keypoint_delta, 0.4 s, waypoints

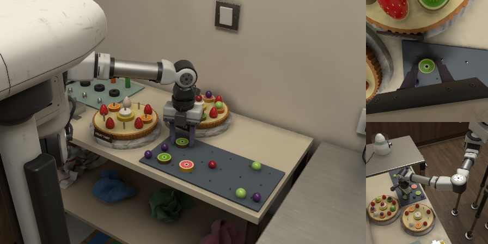R 17 704 1071, 0 100 0, 97 0 -22, 48. Base. Camera 729, 1 51 86, 100 -3 0

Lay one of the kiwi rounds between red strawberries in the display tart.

R500491500520500496481500505 B500500500
